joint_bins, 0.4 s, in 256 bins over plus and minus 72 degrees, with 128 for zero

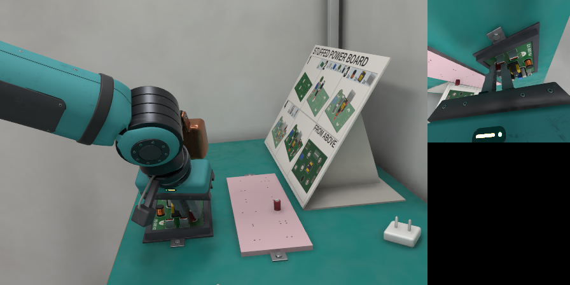R joints -1 -6 124 37 45 -73, 631 106 35, 35 43 -83, -79 62 -1, 12. Camera 429 -477 344, 38 88 -29, 90 -42 -8

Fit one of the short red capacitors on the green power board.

128 128 128 128 128 128 62
